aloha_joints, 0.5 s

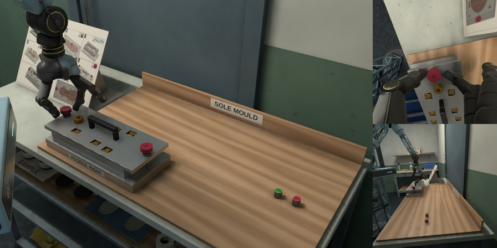R joints -87 34 -27 128 35 26 11, 285 449 117, 0 0 -100, 94 35 0, 42, tips 0 -34 175, 30 113 166, 0 31 178, -30 111 167. Torso joints 599. Base. Camera 314 -640 729, 26 79 -55, 95 -32 0
[-1.517, 0.589, -0.477, 2.230, 0.619, 0.448, 0.183, 0.27, 0.000, -0.034, 0.175, 0.030, 0.113, 0.166, 0.000, 0.031, 0.178, -0.030, 0.111, 0.167, 0.599, 0.000, 0.000, 0.000]

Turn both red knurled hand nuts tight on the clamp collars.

[-1.318, 0.548, -0.243, 2.227, 0.325, 0.399, -0.510, 0.27, 0.000, -0.033, 0.176, 0.030, 0.124, 0.157, 0.000, 0.032, 0.178, -0.030, 0.124, 0.157, 0.599, 0.000, 0.000, 0.000]
